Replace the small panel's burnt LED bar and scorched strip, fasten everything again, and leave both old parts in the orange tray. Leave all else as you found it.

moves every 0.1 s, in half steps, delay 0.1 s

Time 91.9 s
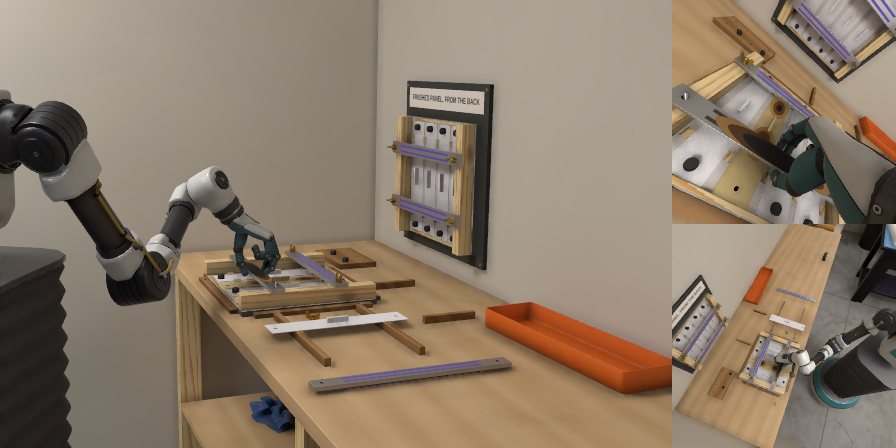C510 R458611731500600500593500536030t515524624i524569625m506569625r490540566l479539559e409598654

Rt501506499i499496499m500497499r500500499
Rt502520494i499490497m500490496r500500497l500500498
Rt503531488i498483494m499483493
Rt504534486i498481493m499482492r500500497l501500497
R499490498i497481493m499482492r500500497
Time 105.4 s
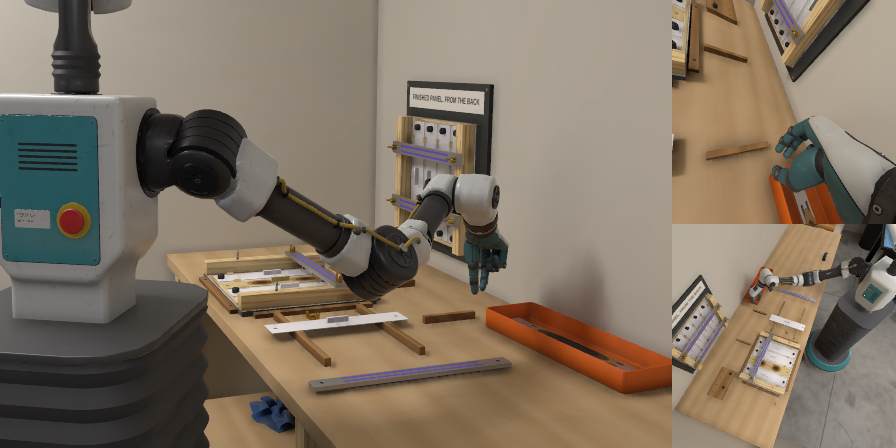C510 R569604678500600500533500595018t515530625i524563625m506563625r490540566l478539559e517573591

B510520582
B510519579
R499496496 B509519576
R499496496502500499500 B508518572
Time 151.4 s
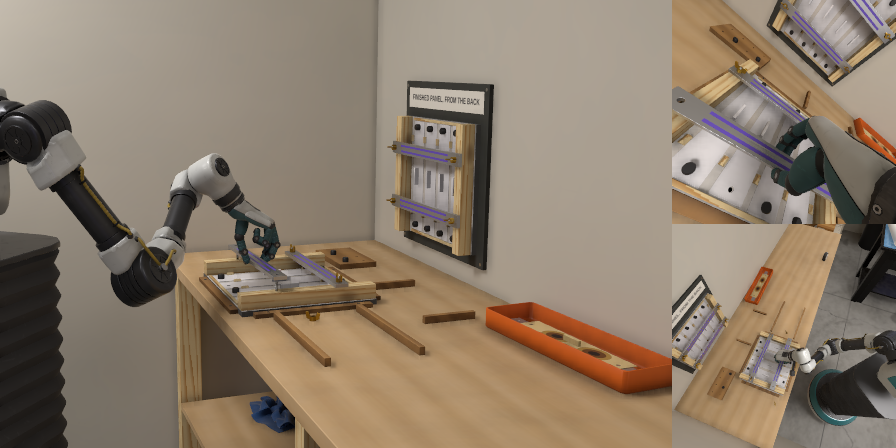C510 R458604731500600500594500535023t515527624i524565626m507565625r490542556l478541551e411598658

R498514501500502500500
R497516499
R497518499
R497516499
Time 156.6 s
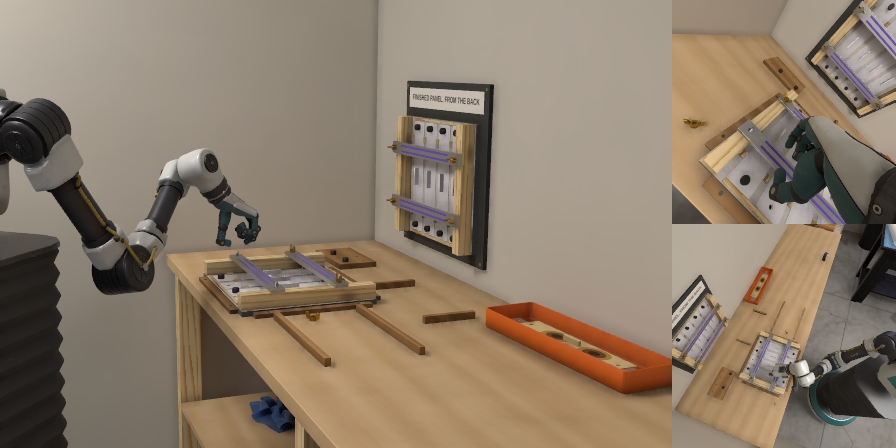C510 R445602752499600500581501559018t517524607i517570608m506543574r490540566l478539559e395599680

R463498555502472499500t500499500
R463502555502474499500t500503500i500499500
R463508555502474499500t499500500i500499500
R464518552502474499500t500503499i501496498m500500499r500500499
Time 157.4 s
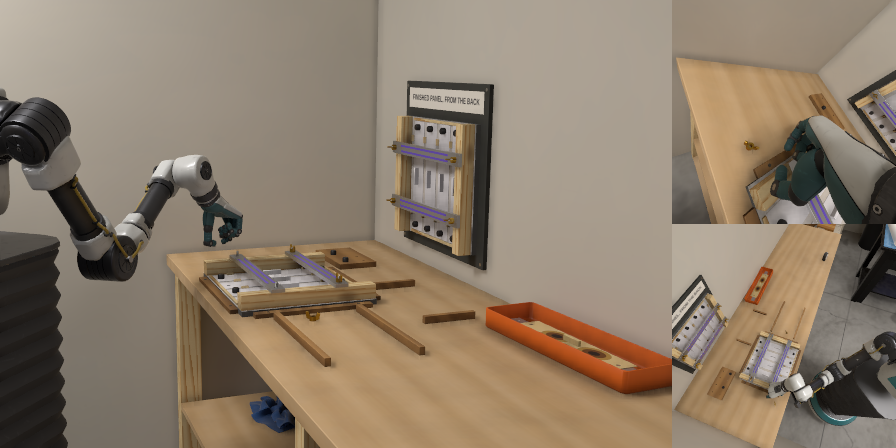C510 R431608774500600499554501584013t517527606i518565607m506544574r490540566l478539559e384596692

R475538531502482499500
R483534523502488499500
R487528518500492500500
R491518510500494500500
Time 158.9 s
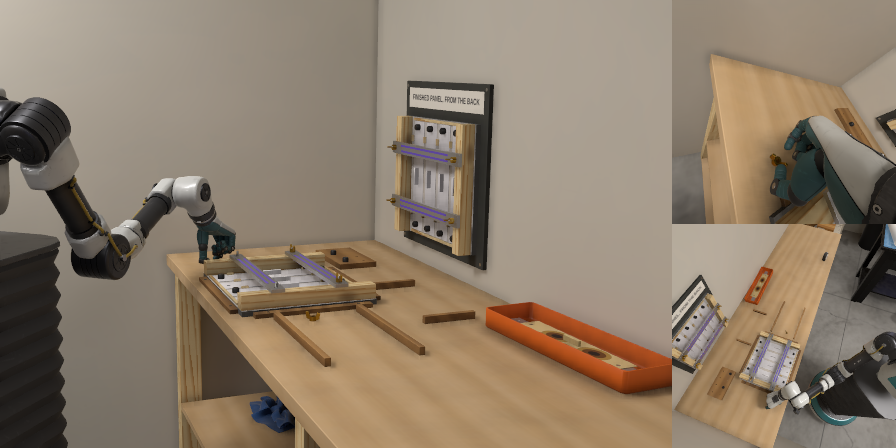C510 R426621782500600500541500591013t518527607i518567608m506543574r490540566l478539559e381596694

R499522498502500499500i500495500
R497512499i501495500
R497502499i501495500
Rt500502500i501495500
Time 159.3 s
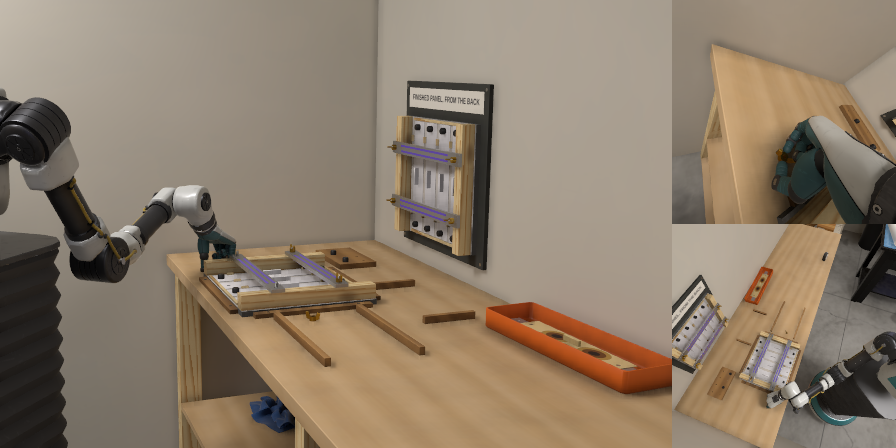C510 R426626782500600500541500591005t518532607i518561608m506543574r490540566l478539559e380597692

Rt500503499
Rt500501498i500498498r500500499
Rt500502497i500496497m500500498r500500498l501500499
Rt501505497i501494496m500500497r500500497l501500497
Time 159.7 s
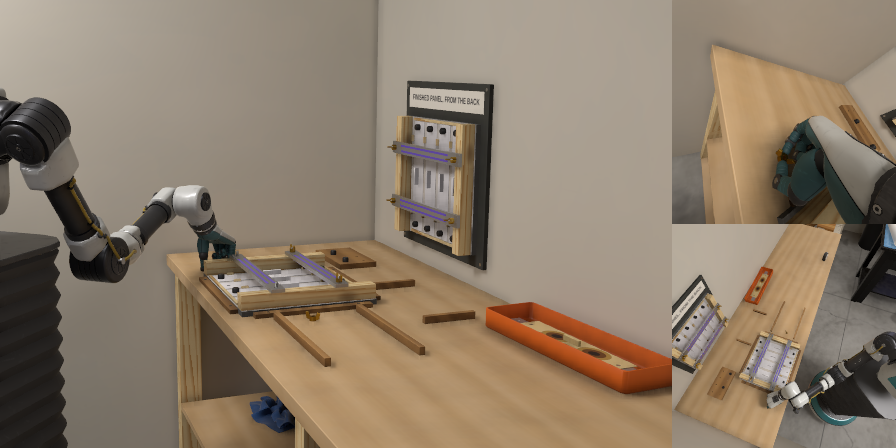C510 R426626782500600500541500591003t517533606i519558608m506543574r490540566l478539559e380597692

Rm500500497r500500497
Rt500505498i501494497m500500497r500500497l501500497
R497490499m500500497r500500497
R497478499m500500497r500500497l500500498
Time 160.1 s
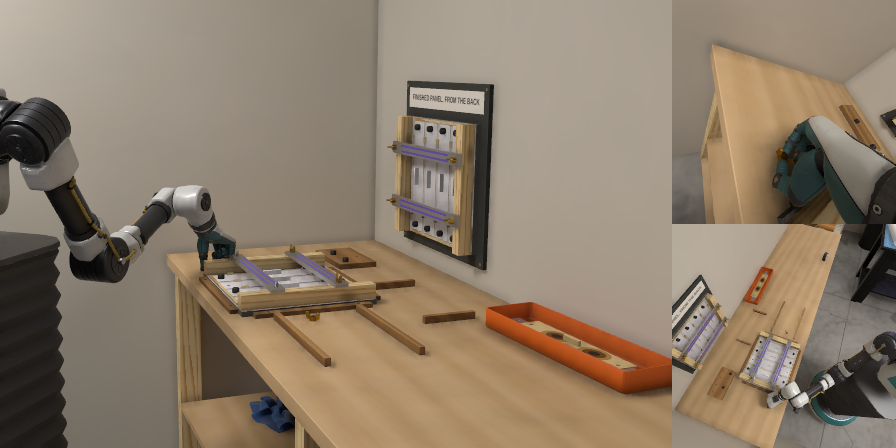C510 R426626782500600500541500591001t518534606i519558607m506543570r490540562l479539556e380597692

R502462495500496500500m500500497r500500497l500500498
R513448489500492500500
R531440475500488500500i501493497m500500497r500501497l500501498
R548436463500482500500
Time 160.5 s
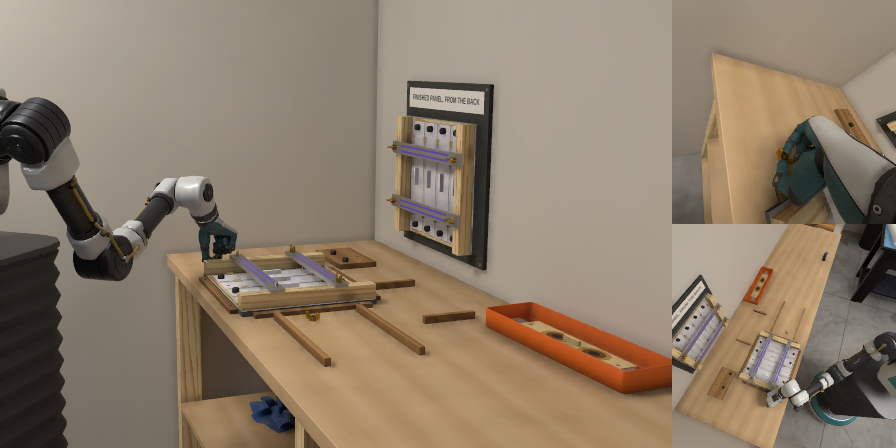C510 R428618781500600500538500593001t518534606i518558607m506543567r490540559l479539553e382596692

R557442453500476500500m500500497l500501498
R557450453500474500500
R550464458500478500500m500501498r499501499l500501499
R539476466500482500500
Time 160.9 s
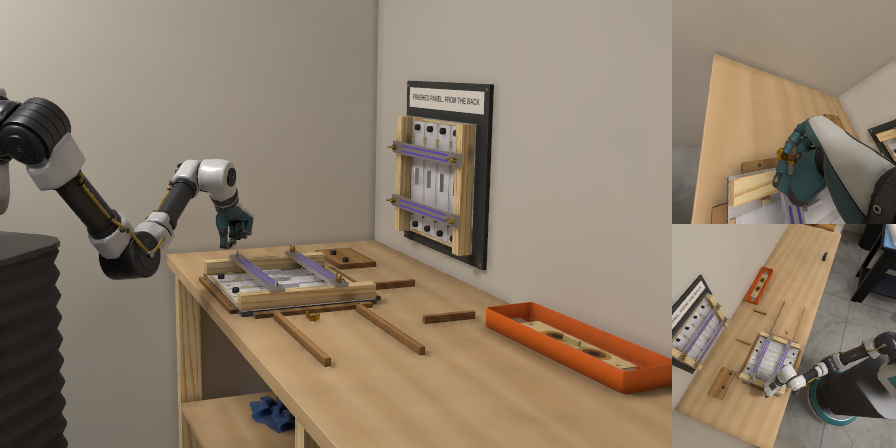C510 R439608772500600500523500597001t518534606i518557608m506543564r490541557l479541551e397594687

R524490478500488500500
R511504489m500501500r500502499
R502510495
R499504498500500500500
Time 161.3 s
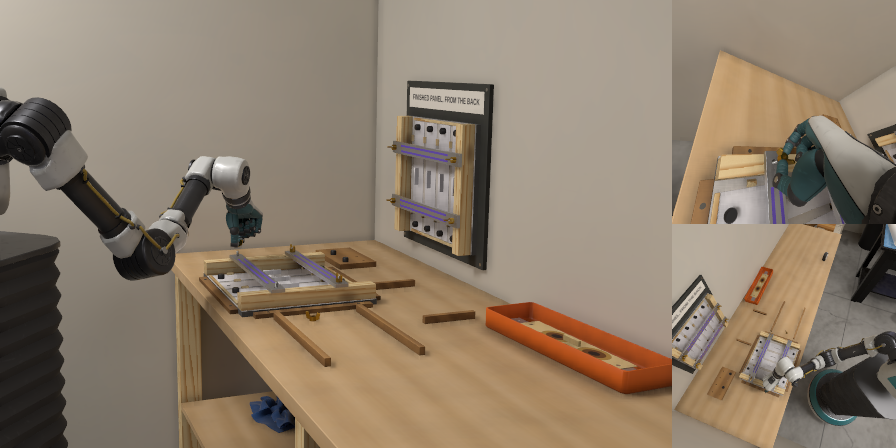C510 R444608769500600500516500599002t518534606i518557608m506545563r490542556l478541551e405592683

R497498499
hold
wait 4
R499502498
R499508496
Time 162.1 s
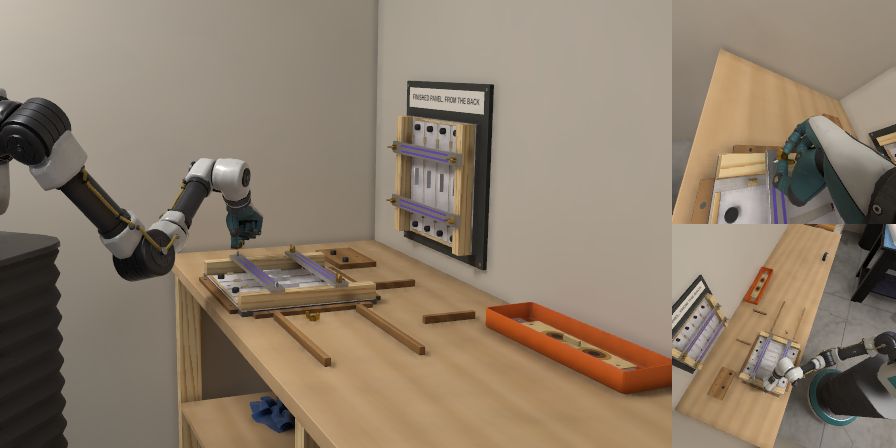C510 R444608769500600500516500599002t518534606i518557608m506545563r490543556l478541551e405593682

R499512496
R499512498
hold
R497502499
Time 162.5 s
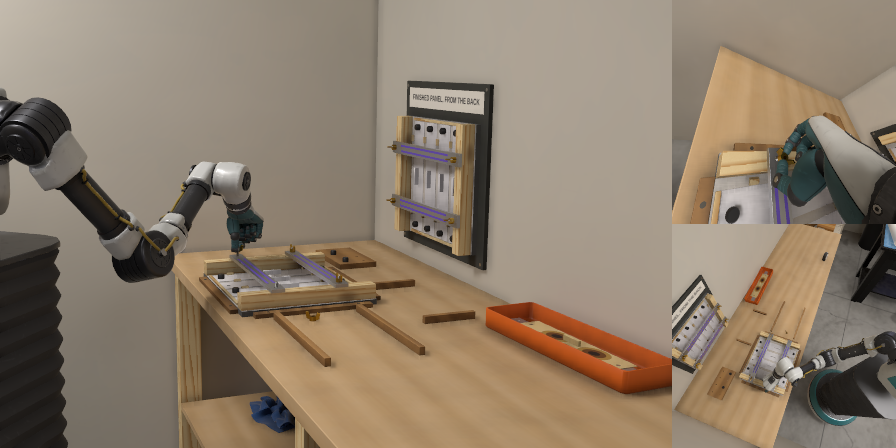C510 R445611768500600500516500599002t518534606i518557608m506545563r490543556l478541551e405593681

hold
hold
hold
Rt500502499i501496498
Rt500499500i500499500
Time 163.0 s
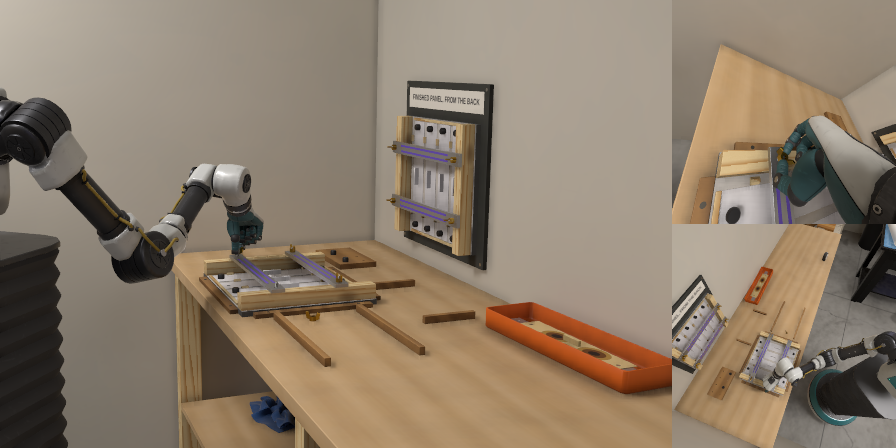C510 R445611768500600500516500599002t518534606i518557608m506545563r490543556l478541551e405593681

Rt500498500i500502500
Rt500495501i499504500
Rt500496500i500504500
Ri500504500
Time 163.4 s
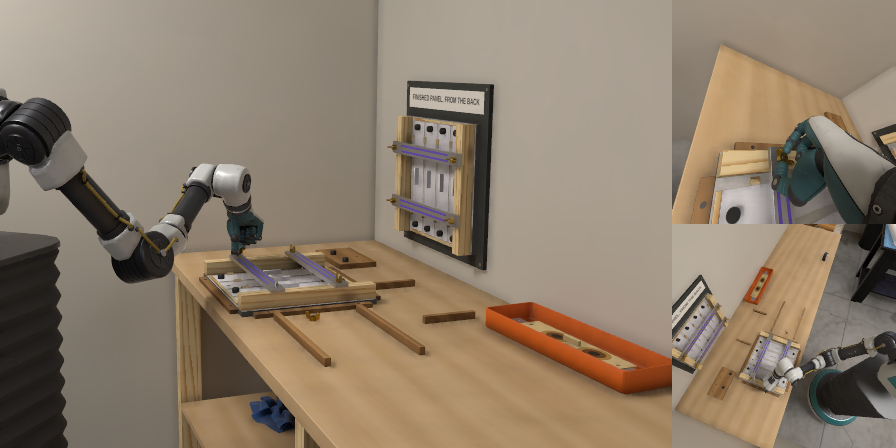C510 R444611768500600500516500599007t518530606i518560608m506545563r490543556l478541551e405593681

Rt500500499m500499505r500499502l501498503
Rt500501500m500498507r500498506l500498505
R497492499m500498508r500499504l500499504
R497486499m500500506r500497504l500500502
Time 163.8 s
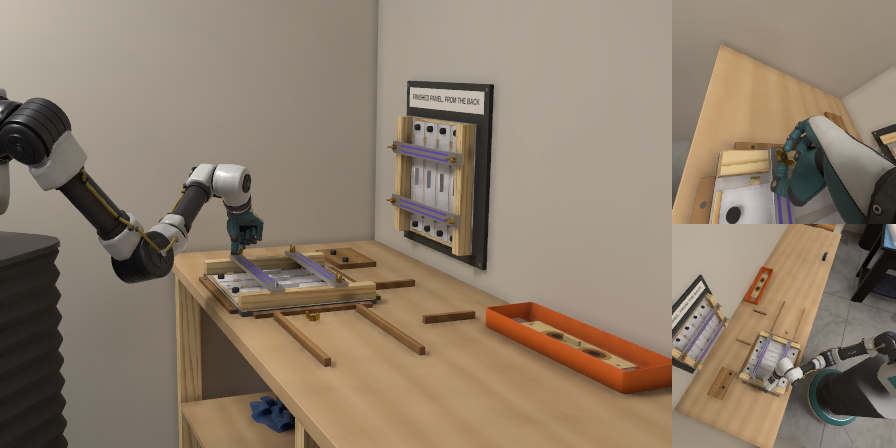C510 R444611768500600500516500599009t518530606i518564608m506543569r490541560l478540555e405593681

R497476499503500501500r500498504l501500502
R499468498507500502500m500501502
R502462499518500502500
R504462500527500503500m500500501r500501502l500500502
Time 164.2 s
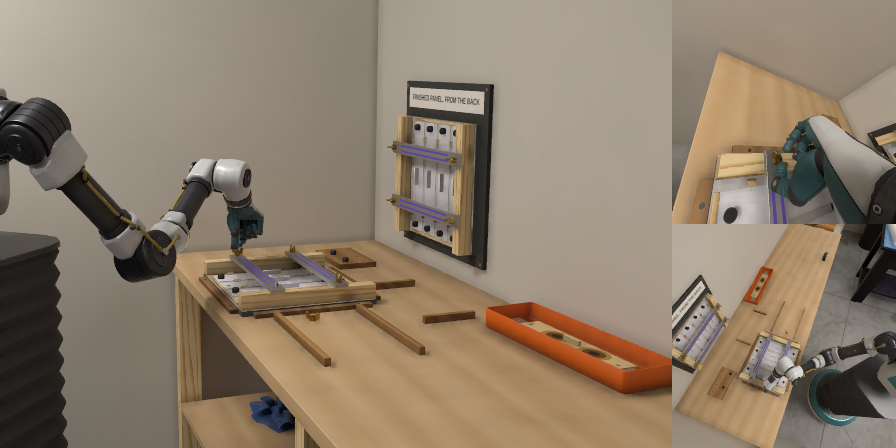C510 R445607768499600504516497599009t518530606i518564608m506544573r490539564l479540557e406593681

R505466502533500503500
R508472503536500504500l500500502
R506482504531500503500
R503488503525500503500
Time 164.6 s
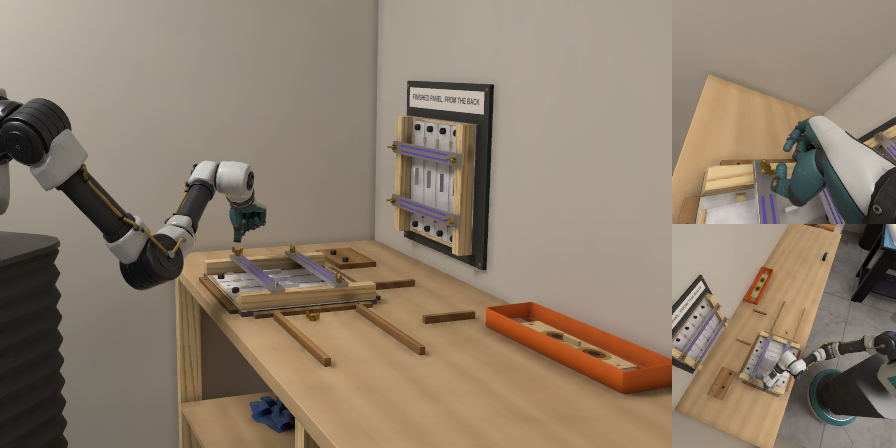C510 R446602770497597522516478596009t518530606i518564608m506544574r490540566l478539559e411593671

R499494503516500503500
hold
R497496499
hold
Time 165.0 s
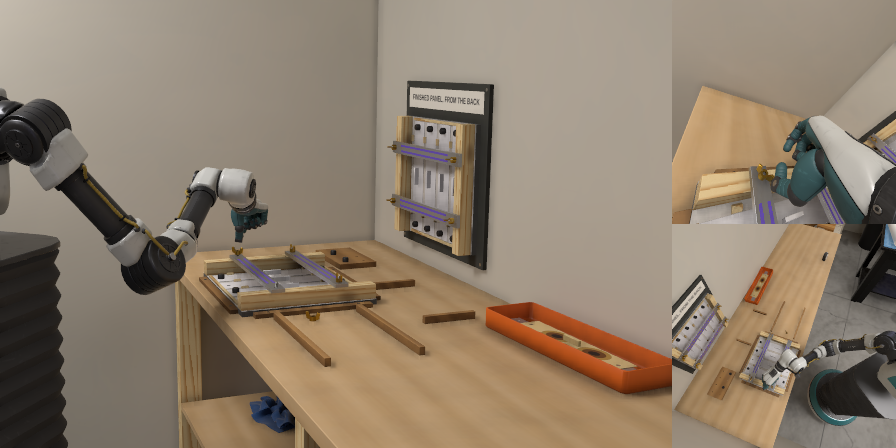C510 R447601771496594534516467593009t518530606i518564608m506544574r490540566l478539559e413594666

hold
R497496499
Ri499501500
Rt512506502i499507503m500499504r500500501
Rt533521500i497537509m499509530r499500517l500499506
Rt545539490i504562500m497551551r496527548l496508530
Rt535552476i508564487m498596531r493578546l487542544
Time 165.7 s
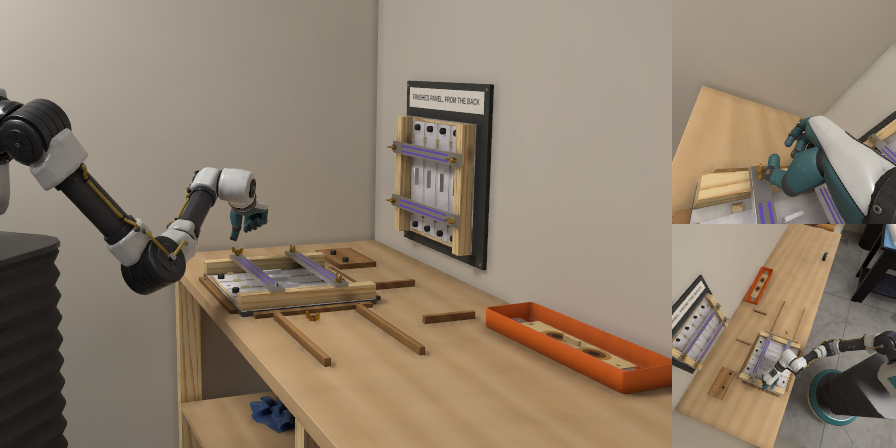C510 R447601771496594534516467593010t541541609i515587617m505546594r490539577l479539564e414594665

Rt509554467i508538484m499595499r493598515l479572526
Rt491538474i506515490r496576484l484570498
Rt488519486i504506494r500525487l493536488
Rt494502501i499494506m500500499r501504497l499513491
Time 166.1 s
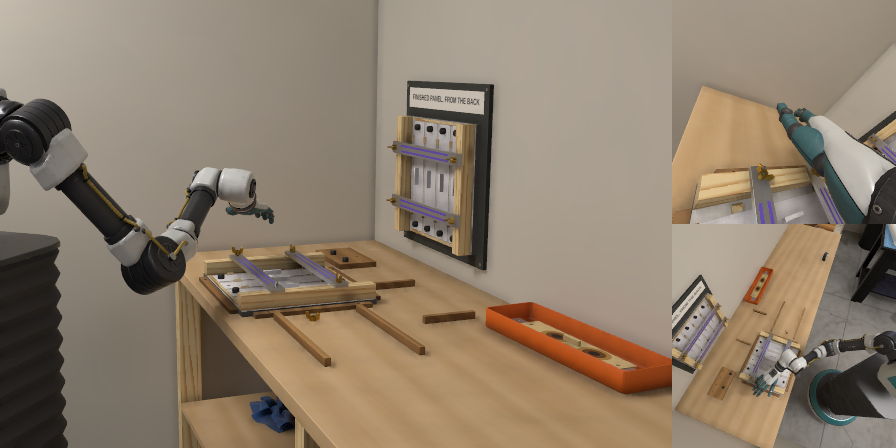C510 R447601771496594534516467593027t561600575i525639602m504647608r482638604l459612595e414594666

Rt497486511i492463524m500457518r501475514l500496503
Rt490471514i490431528m501411503r503432511l507461512
Rt478459508i495421515m502407466r506409476l516428494
Rt469457496i499447502m502442454r506432450l517434466
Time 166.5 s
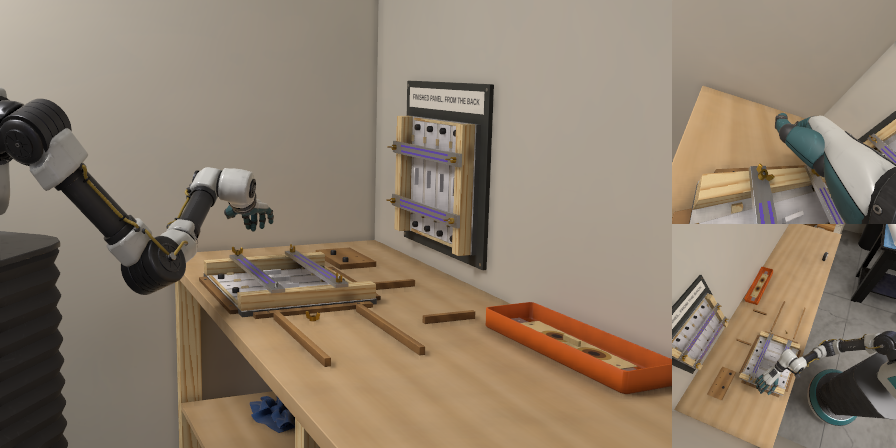C510 R447601771496594534516467593000t551583587i516590628m504579621r485588620l464591604e414594665

Rt477470493i501478497r504472456l506464460
Rt487485496i500496499l505492475
Rt495495498i500496499m500499494r500499493l504500493
R497498499t498498499i500496499m500500495r500500496l501500495
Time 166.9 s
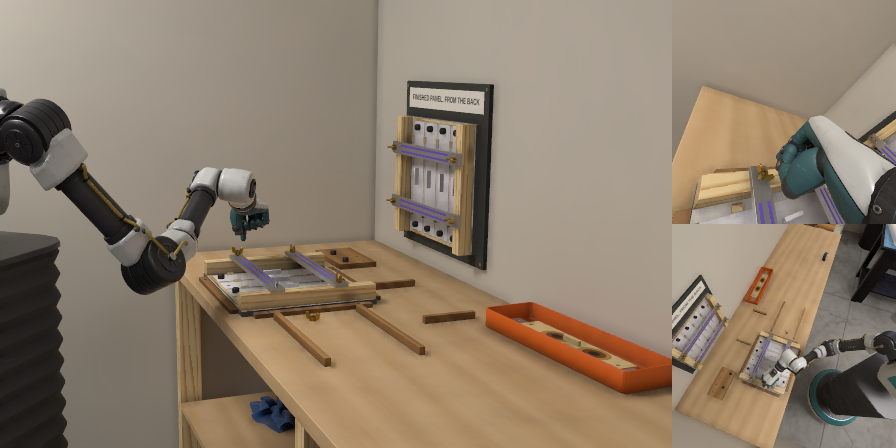C510 R447601771496594534516467593000t524547582i517552626m506543579r490540570l477538564e414594665

R496506500499500498500
R496518500t498498499i500497499
R496530500
R497532499t498499499
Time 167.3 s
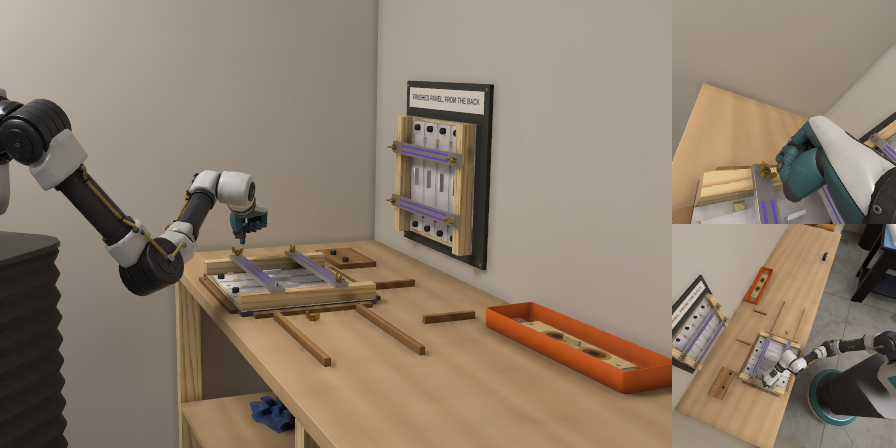C510 R447603771496594534516467593000t522544581i517549625m506543575r490540567l478538560e413594665

R502522489
R505508479
R507500472
R503496469
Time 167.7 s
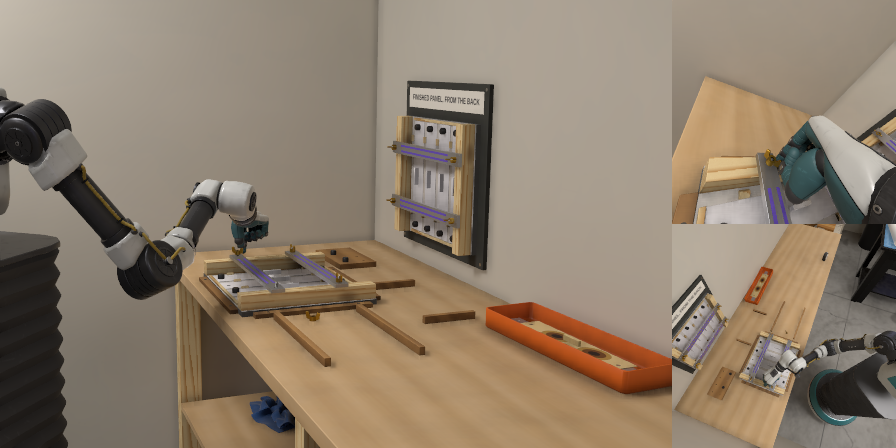C510 R447608768496594534516467593000t521544580i517548625m506543575r490540567l478538560e412595662

R494496472i500499500
R483496477
R473496485i501496499
R468496495i501496499
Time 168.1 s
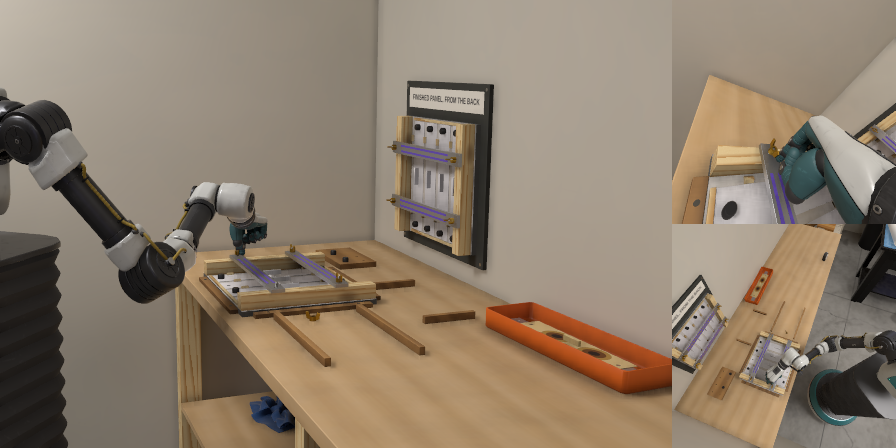C510 R446608764496594534516467593000t521544580i517550625m506543575r490540567l478538560e415595656

R465498509
R468496518
R476496526
R486496531
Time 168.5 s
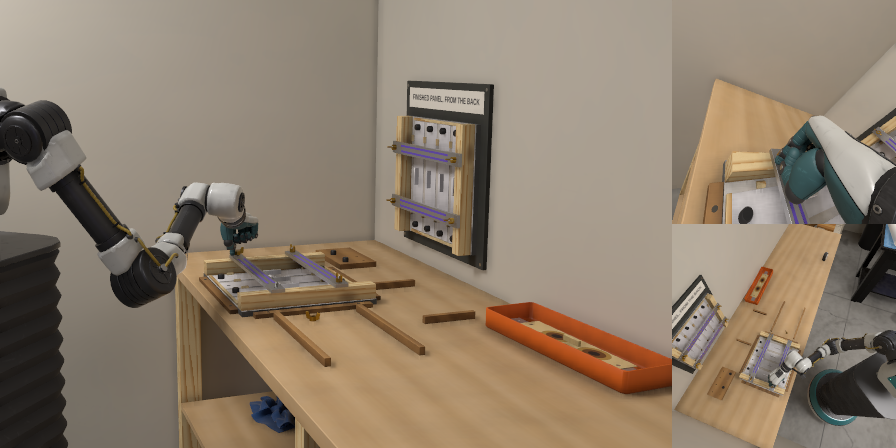C510 R441608765496594534516467593000t521544580i518545623m506543575r490540567l478538560e410598657

R501496530i499502501
R512496525i499503501
R521496516
R528496507i499503501
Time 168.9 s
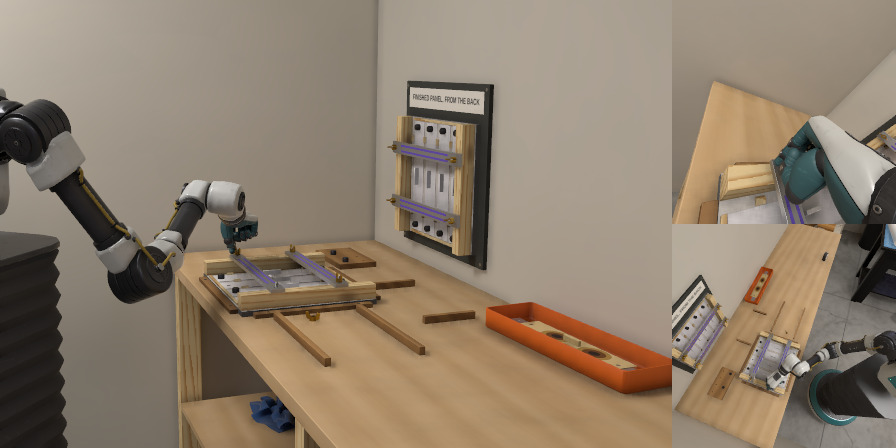C510 R441608770496594534516467593000t521543580i518544623m506543575r490540567l478538560e408598664

R531496492i499504501
R530496482501502497500i499504501
R524496472i499504501
R514498465i499504501
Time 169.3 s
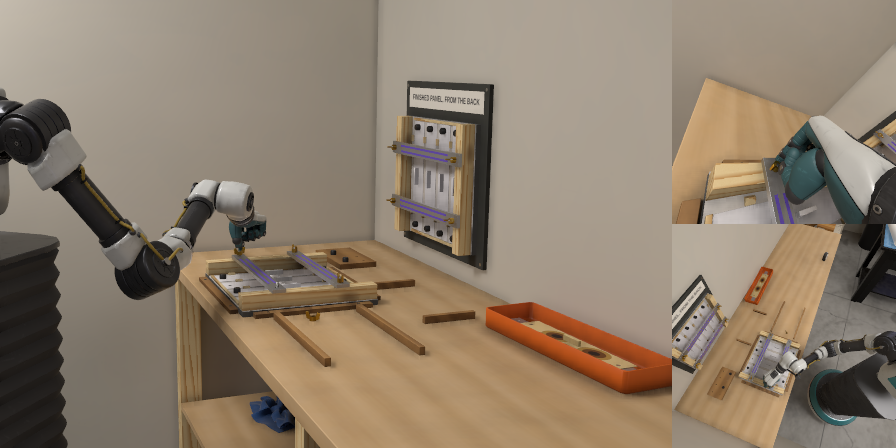C510 R446608770497594534516467593000t521544580i517549625m506543575r490540567l478538560e411596663

R501498463
R488498468
R475498479i500499500
R467496491i500499500
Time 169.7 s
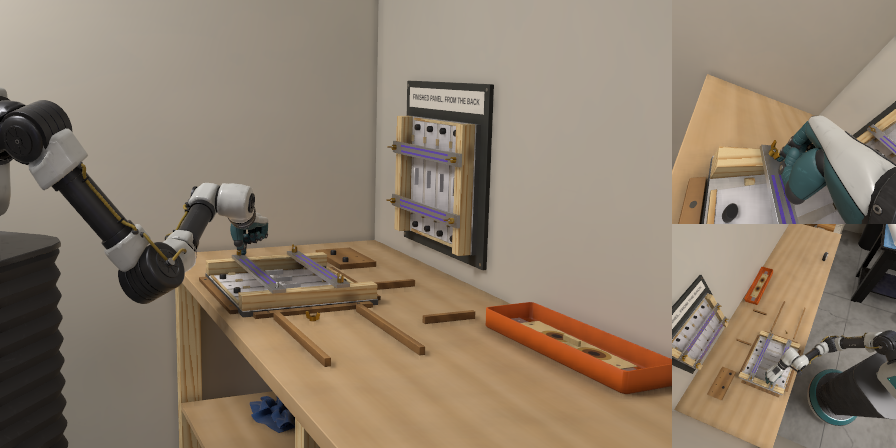C510 R448608764497594534517467593000t521544580i517551625m506543575r490540567l478538560e414595656

R463498505i500498499
R465496515i500497499
R472496523i500498499
R483496528i500498499
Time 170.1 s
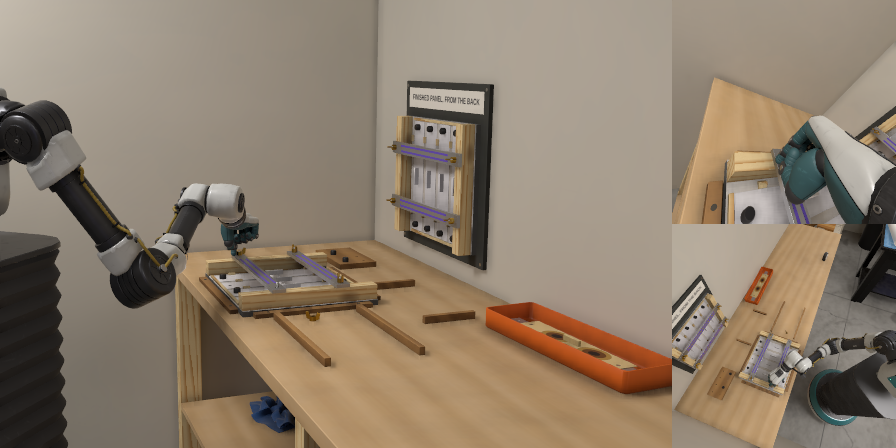C510 R441608765497594534517467593000t521544580i517547624m506543575r490540567l478538560e410598656

R496498529i500499499
R508498527
R520498518i499502501
R529496508500500500500i499503502
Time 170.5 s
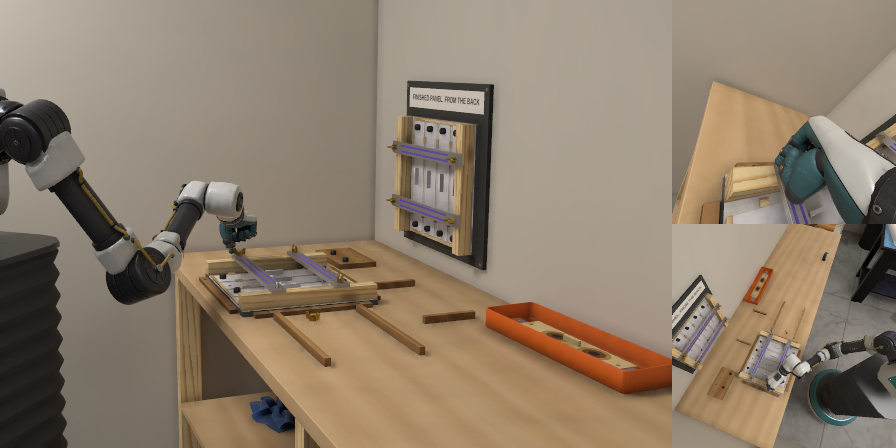C510 R441608770497594534516467593000t521544580i518544623m506543575r490540567l478538560e407599663

R530496495i500501501
R527494486i500501501
R518498474i500501500
R510496470
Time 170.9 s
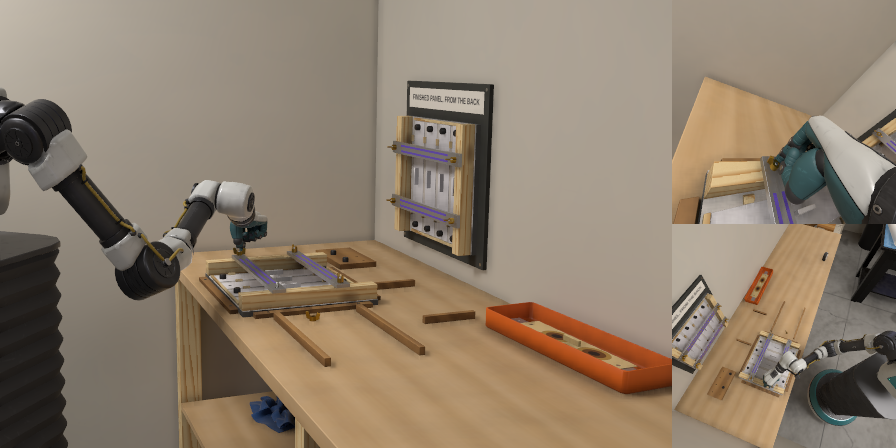C510 R447608770497594534517467593000t521544580i517548625m506543575r490540567l478538560e411596663

R499496468
R489498470
R476498477
R469496486
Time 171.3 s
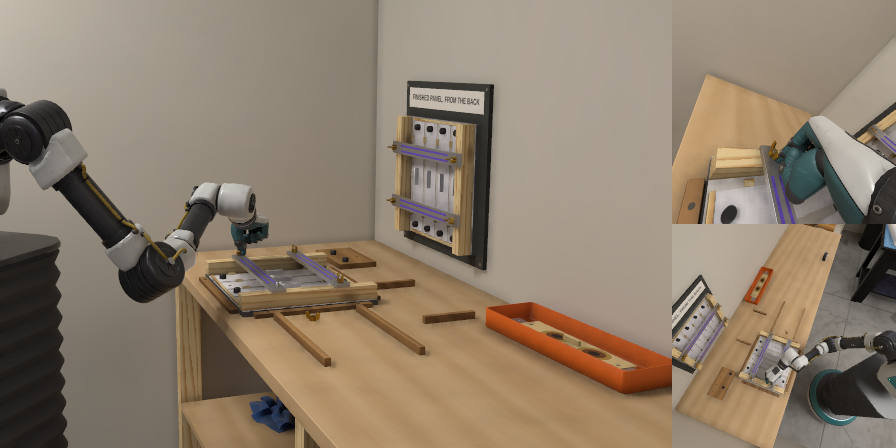C510 R447608764497594534517467593000t521544580i517547624m506543575r490540567l478538560e414595656

R466496500i500501500
R466496513i500501500
R471498524
R481496529i500501500
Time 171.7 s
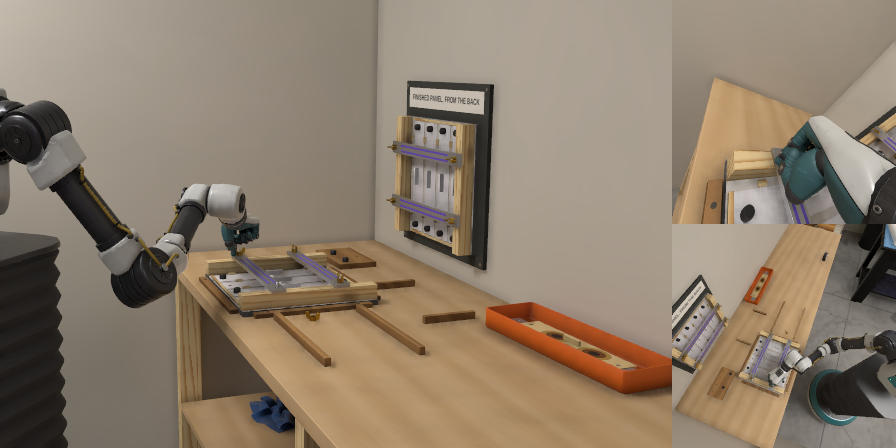C510 R442608764497594534517467593000t521543580i518545623m506543575r490540567l478538560e411597656

R494496530i499503501
R505498526
R515498518
R523496510
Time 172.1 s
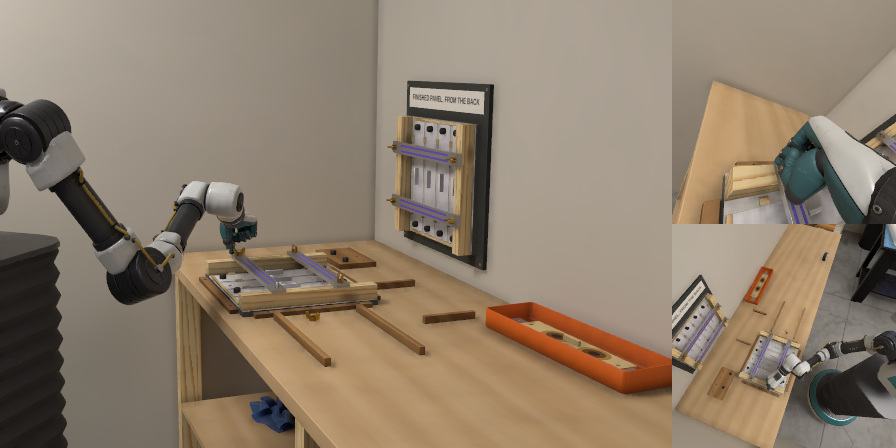C510 R441608770497594534517467593000t521543581i518545623m506543575r490540567l478538560e407599663

R527496498
R526494490
R521496477i500502501
R517496470i500502501
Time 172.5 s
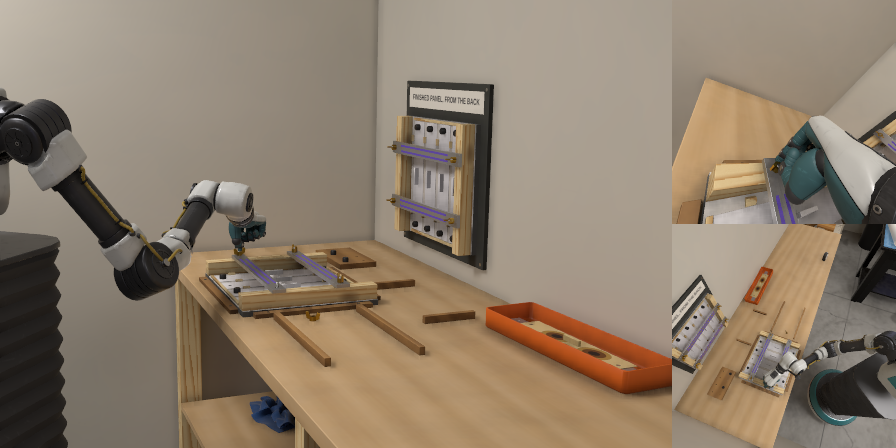C510 R446608770497594534517467593000t521544580i517547624m506543575r490540567l478538560e410596664

R506498466
R494498466i500497499
R481498473
R472496483i500495498
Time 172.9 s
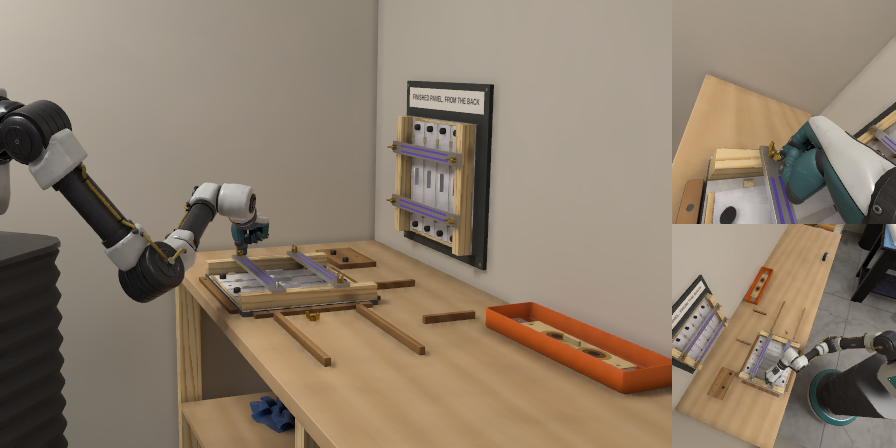C510 R448608764497594534517467593000t521544580i517552626m506543575r490540567l478538560e414595657

R464496496i501495498
R462496508
R468498518i500499500
R478496526i499503501
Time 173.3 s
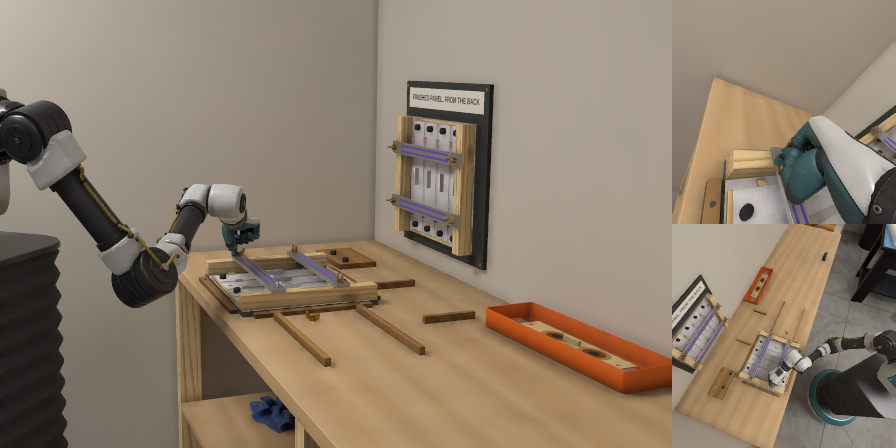C510 R442608764497594534517467593000t521543580i518544623m506543575r490540567l478538560e411597655

R490498530
R502498529
R513496523
R520496514
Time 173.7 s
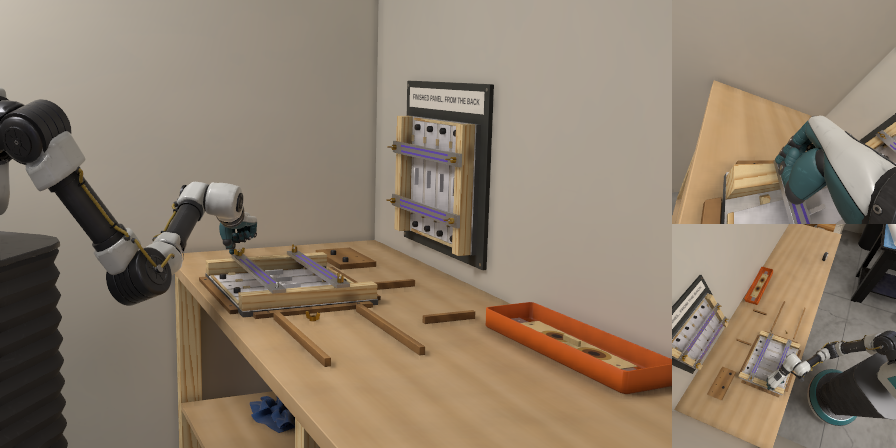C510 R441608770497594534517467593000t521544580i517547624m506543575r490540567l478538560e407599662

R526496501
R527496492
R523496481
R518496474i500498500
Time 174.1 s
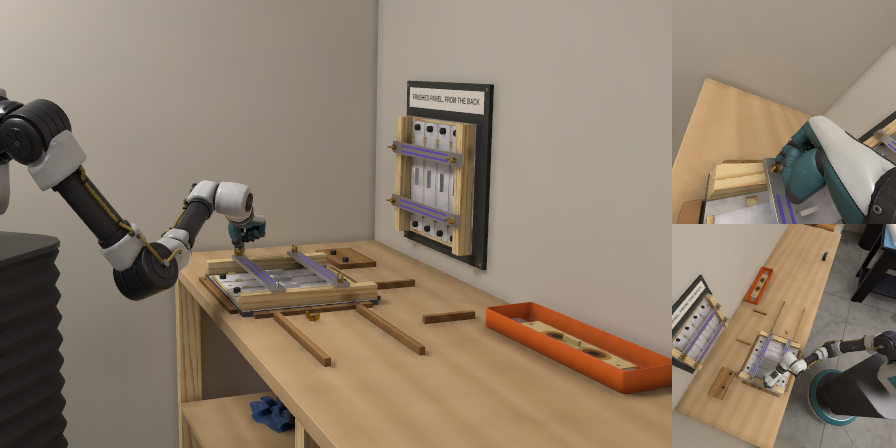C510 R446608770496594534517467593000t521544580i517548625m506543575r490540567l478538560e410596664

R510496469i500498499
R499496468i501497499
R488498473i501497499
R480498482
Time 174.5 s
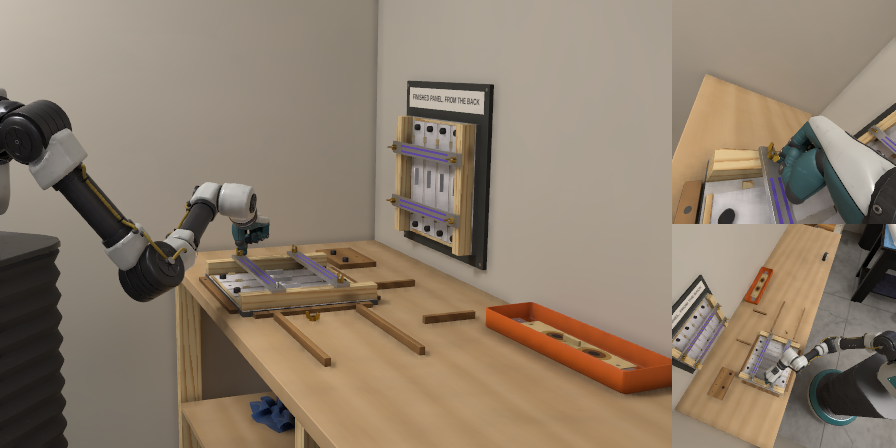C510 R448608765497594534517467593000t521544580i517549625m506543575r490540567l478538560e414595658

R479496491
R482496496
Ri499501500
R494496500i499501500
